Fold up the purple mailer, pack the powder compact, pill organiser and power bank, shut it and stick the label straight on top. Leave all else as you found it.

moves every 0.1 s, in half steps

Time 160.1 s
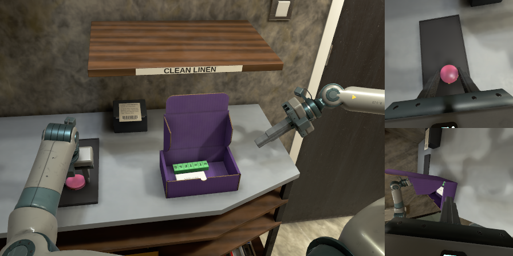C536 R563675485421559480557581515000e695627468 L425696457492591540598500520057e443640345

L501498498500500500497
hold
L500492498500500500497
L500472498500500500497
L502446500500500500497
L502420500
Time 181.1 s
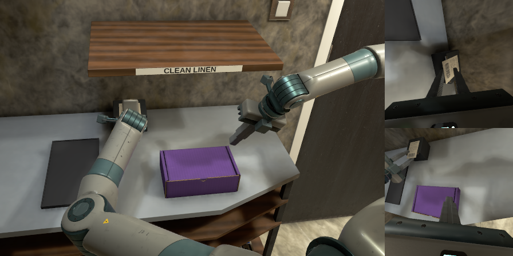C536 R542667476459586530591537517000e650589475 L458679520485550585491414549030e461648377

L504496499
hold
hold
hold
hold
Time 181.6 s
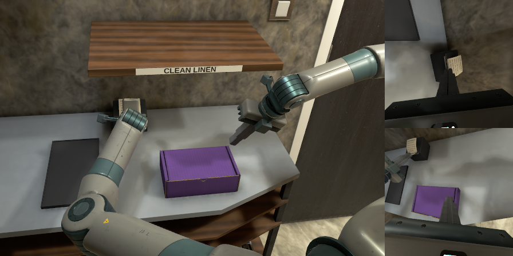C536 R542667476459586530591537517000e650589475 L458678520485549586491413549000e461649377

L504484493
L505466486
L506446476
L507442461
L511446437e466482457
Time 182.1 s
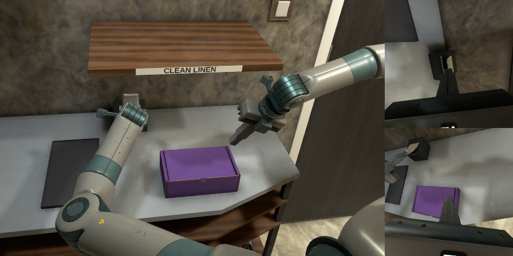C536 R542667476459586530591537517000e650589475 L459671517485550585491413549000e458646375

L516454418e461488442
L518460401e457492426
L522470398500502500500e461496425
L531478418500516500500e464488431
L544490444500532500500
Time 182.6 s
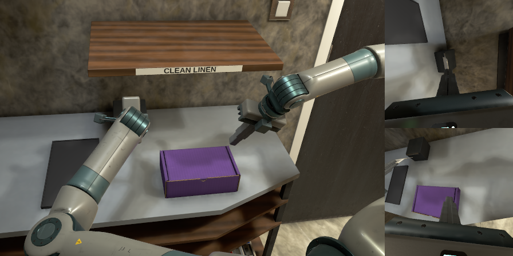C536 R542667476459586530591537517000e650589475 L462663499485550585492413549000e449644359

L552496462500544500500
L556498467500548500500
L556496467500548500500
L554494468500548500500
L554494468500548498500
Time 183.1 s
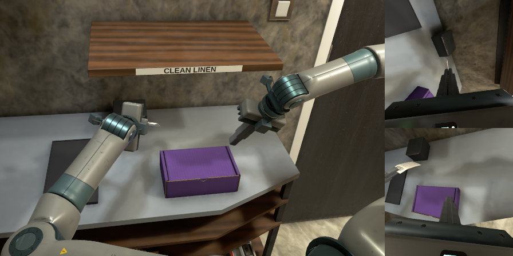C536 R542667476459586530591537517000e650589475 L475663490516550585510414549000e444638350

L554494468500548498500
L556496467500548500500
L556496467500548500500
L558496467500548500500
L558492467500548500500
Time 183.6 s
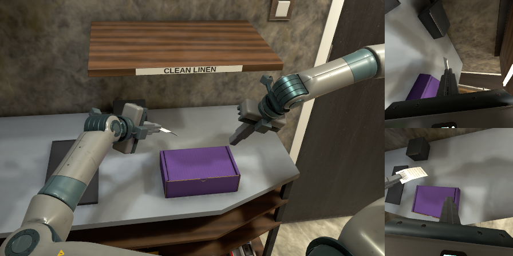C536 R542667476459586530591537517000e650589475 L486662483545550574527414543000e444638349

L558494467500550500500
L558496469500550500500
L556496467500548500500
L556494467500548500500
L556494467500548500500
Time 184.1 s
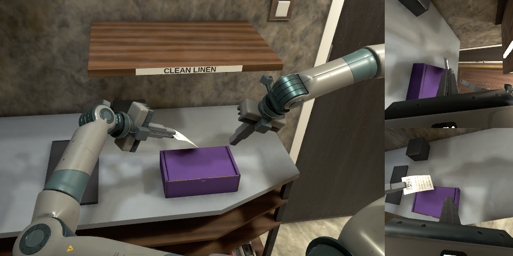C536 R542667476459586530591537517000e650589475 L498662476569550552540414530000e447642356

L556496467500548500500e525498558
L556496467500546500500
L554496468500546500500
L550496471500542500500
L543496475500536500500
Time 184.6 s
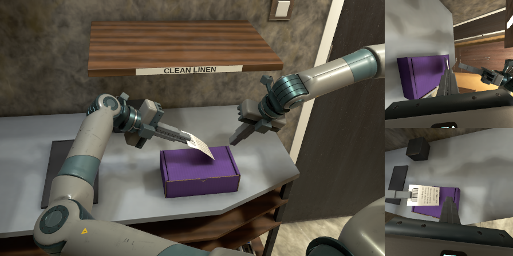C536 R542667476459586530591537517000e650589475 L510661469583550525548413514000e452642368

L529496483500524500500
hold
hold
hold
hold
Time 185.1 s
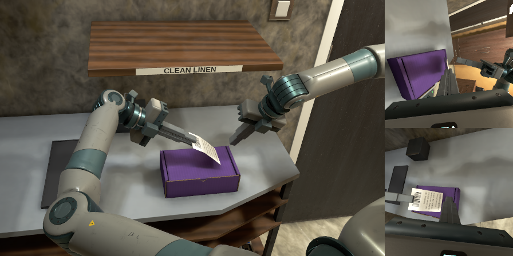C536 R542667476459586530591537517000e650589475 L513661467585550516549413509000e455642372

L502514500
L502530500
L495542497
R495500497 L486544495
R471510493 L482546494
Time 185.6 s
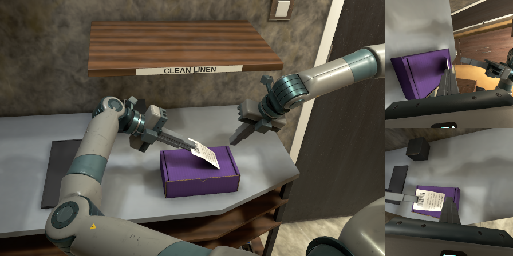C536 R541667476459586530591537517000e650589475 L512667467585550516549413509000e455645371

R445522485 L482546494
R427534481 L484544496
R426538484 L487540497
R441542488 L493528498
R463544491
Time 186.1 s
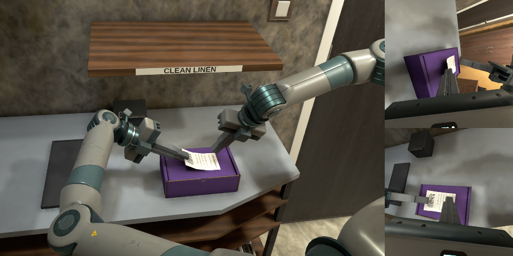C536 R527674473459586530591537517000e634595475 L508677466585550516549413509000e456649370

R484546494 L501502498
R495540497
R501526498
hold
hold
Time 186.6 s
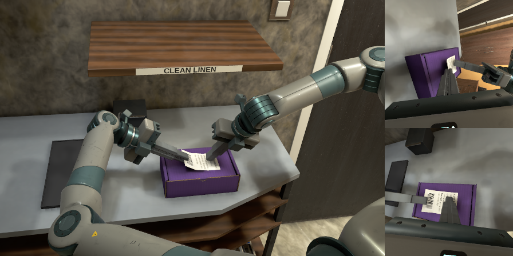C536 R525681472459586530591538517000e631600475 L508677466585550516549413509000e456649370

hold
L504500499500500500514
hold
hold
hold
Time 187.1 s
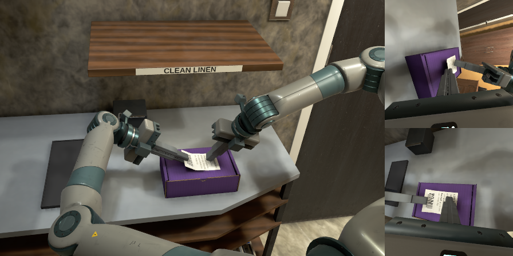C536 R525681472459586530591538517000e631600476 L508677466585550516549413509000e456649370

hold
hold
hold
hold
L493494498
L480490495e497486503
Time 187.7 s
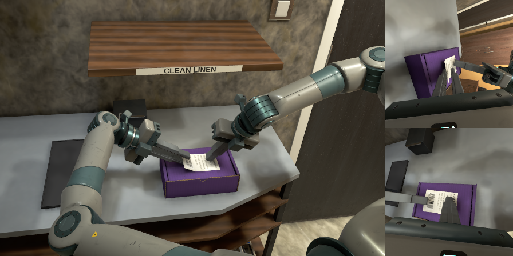C536 R525681472459586530591538517000e631600476 L508677466585550516549413509014e456649370

L456480490
L436470485
L423458472497494505508
R504508499 L418448455495484512500
R502496500 L416442438494474518509
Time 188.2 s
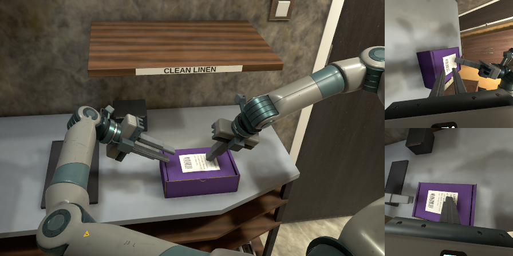C536 R525681472459586530591538517000e631600476 L494671462583552519551415512022e451643365

R500478498 L416440428493468520500e440446391
R482466494 L417440426493466520509
R454464489e449476484 L419438425493466520500
R445484487 L435448438494474518500
R459512492 L462468462497484511500
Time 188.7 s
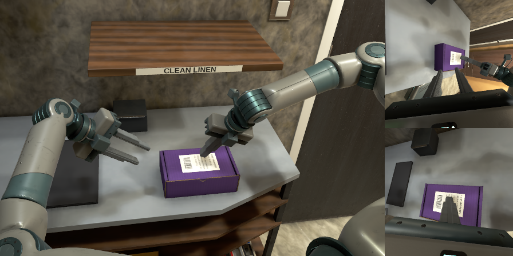C536 R518676471459586530591537517000e625596474 L476658446567565535558424530040e440632340

R481530499
R497534503
R502524500
R503512497
R501498496
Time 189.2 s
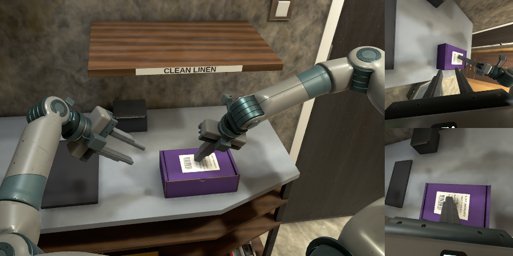C536 R516681471459586530591538517000e622599473 L474657445565567536559426532040e439630338

R499478496
R482466492
R452464489
R445484485
R458510490
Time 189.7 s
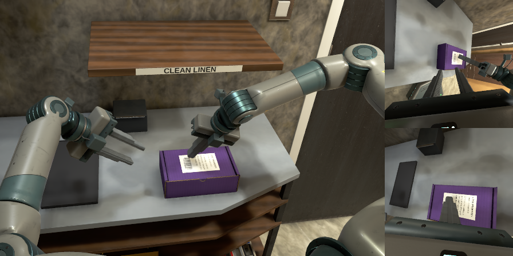C536 R509676469459586530591537517000e616597471 L474657444565567536559426532040e439630337

R482528494
R496532501
R502524500
R504514499
hold
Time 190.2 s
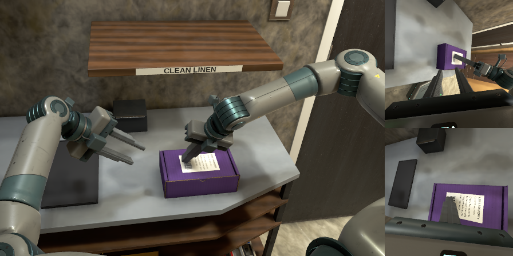C536 R506681469459586530591538517000e613601471 L474657444565567536559426532040e439630338

hold
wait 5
L502498501
hold
hold
hold
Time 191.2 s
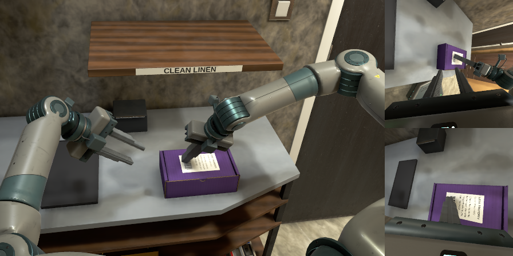C536 R506681469459586530591538517000e614601471 L474657445565567536559426532040e439630338

R508478500
R519450501
R549426508
R583420512e580440513
R607422514e601446516
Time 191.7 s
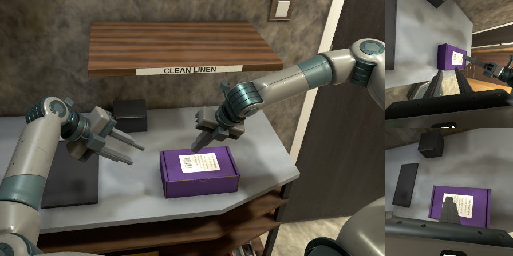C536 R515669471459586530591538517000e621594472 L474657445565567536559426532040e439630338

R616428512500500500511e608450512
R619438499
R622450484500500498519
R623460465
R625466454500500498514
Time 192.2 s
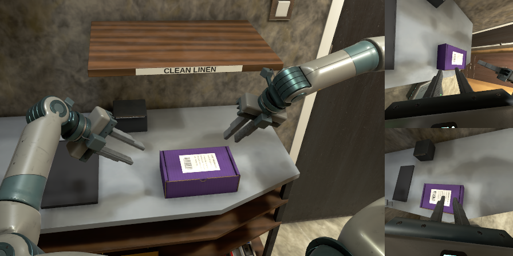C536 R542657468459586530591538517038e647584474 L474657445565567536559426532040e439630338

R626470450e605476490
R618474452e598480488
R582482465e567486489
hold
hold
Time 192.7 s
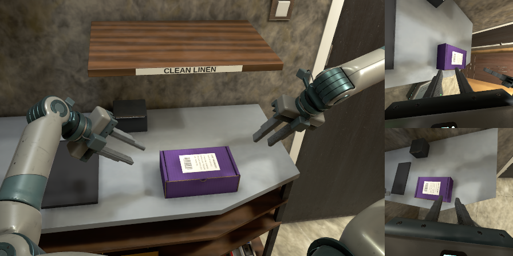C536 R560653461459586530591537517040e665580472 L474657445565567536559426532040e439631338

hold
hold
hold
hold
R506498499
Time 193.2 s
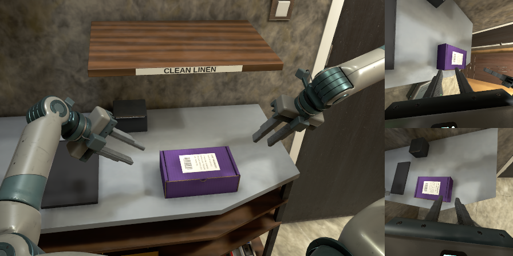C536 R560653461459586530591537517040e665580472 L474657445565567536559426532040e439631338

hold
hold
R504500499
hold
hold
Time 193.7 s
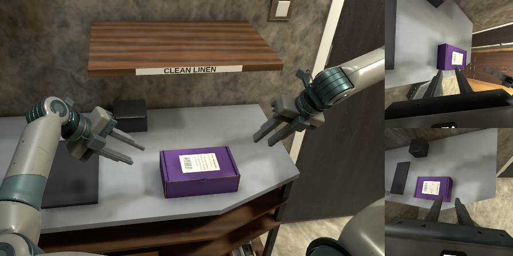C536 R560653461459586530591537517040e665580472 L474657445565567536559426532040e439631338

hold
hold
hold
hold
hold
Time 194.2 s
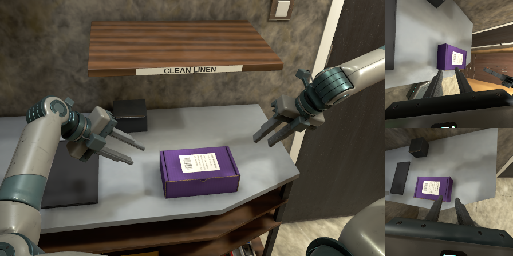C536 R560653461460586530591537517040e665580472 L474657445565567536559426532040e439631338

done
